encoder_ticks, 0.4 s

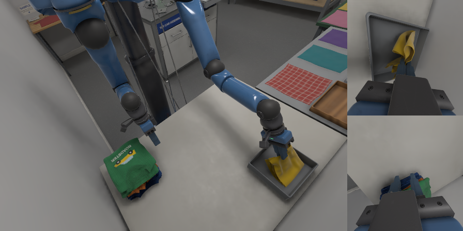R joints 8 -25 145 3 -98 -92, 335 -240 131, 38 0 -93, 92 -10 38, 28. L joints -11 33 67 -6 -68 101, 736 112 98, 53 0 -85, 85 0 53, 5. Torso joints 690. Base. Camera 760 -329 796, -56 28 -78, 61 77 -16
2144,1760,3702,2085,932,1006,28,1925,2423,2809,1980,1272,3199,5,690,0,0,2048

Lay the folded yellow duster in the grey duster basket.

2144,1760,3702,2085,932,1006,28,1926,2420,2789,1993,1240,3197,6,690,0,0,2048
